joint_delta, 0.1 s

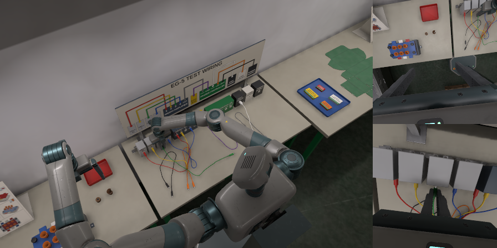R joints 82 -9 -101 49 90 -78 59, 688 121 56, 0 0 -100, -1 -100 0, 10. L joints 0 125 18 91 126 -104 11, 428 552 542, 0 0 -100, 0 -100 0, 128. Torso joints 788. Base. Camera -138 386 1513, 50 -28 -82, -53 -85 -4

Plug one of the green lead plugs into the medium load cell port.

R497487504459501498473490 B500500500
